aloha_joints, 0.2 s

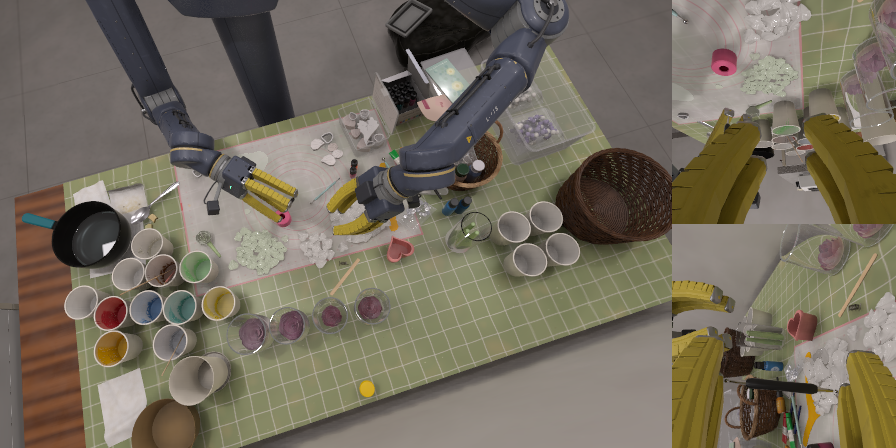R joints 12 4 -30 116 57 -67 -105, 525 107 184, 49 81 -32, -1 -36 -93, 85. L joints 62 58 -70 105 119 -67 -24, 574 223 222, 13 -64 -75, 98 19 1, 30. Camera 795 225 931, -29 -1 -96, 5 100 -3
[1.084, 1.008, -1.222, 1.836, 2.079, -1.165, -0.423, 0.28, 0.206, 0.076, -0.523, 2.030, 0.992, -1.171, -1.841, 0.77]

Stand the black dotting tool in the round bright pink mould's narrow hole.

[1.100, 1.005, -1.235, 1.887, 2.075, -1.189, -0.389, 0.27, 0.131, 0.027, -0.480, 2.011, 0.940, -0.976, -1.925, 0.71]
